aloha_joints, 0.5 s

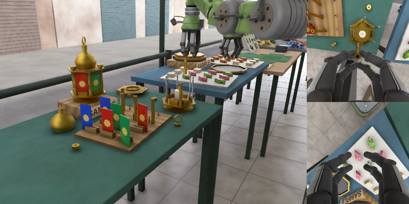R joints 40 -19 80 52 119 149 27, 392 -461 202, 0 0 -100, 61 79 0, 28, tips 19 -22 146, 18 22 146, -18 22 146, -18 -22 146. L joints -38 -5 82 40 111 158 -114, 436 -75 259, 0 0 -100, 12 -99 0, 7, tips 18 10 146, 18 -13 146, -18 -4 146, -18 5 146. Torso joints 791. Base. Camera -38 878 422, 54 -77 -34, -82 -57 0
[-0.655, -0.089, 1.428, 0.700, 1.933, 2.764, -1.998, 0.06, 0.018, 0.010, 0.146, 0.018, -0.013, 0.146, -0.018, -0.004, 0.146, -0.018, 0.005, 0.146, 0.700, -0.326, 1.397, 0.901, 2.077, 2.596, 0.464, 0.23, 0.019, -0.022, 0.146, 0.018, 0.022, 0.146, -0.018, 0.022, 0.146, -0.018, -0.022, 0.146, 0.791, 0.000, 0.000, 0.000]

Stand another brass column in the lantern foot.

[-0.729, -0.102, 1.398, 0.741, 1.935, 2.771, -1.931, 0.00, 0.018, -0.012, 0.133, 0.018, 0.020, 0.126, -0.018, 0.029, 0.123, -0.018, -0.029, 0.123, 0.700, -0.327, 1.397, 0.902, 2.077, 2.596, 0.465, 0.23, 0.018, -0.023, 0.146, 0.018, 0.023, 0.146, -0.018, 0.023, 0.146, -0.018, -0.022, 0.146, 0.791, 0.000, 0.000, 0.000]
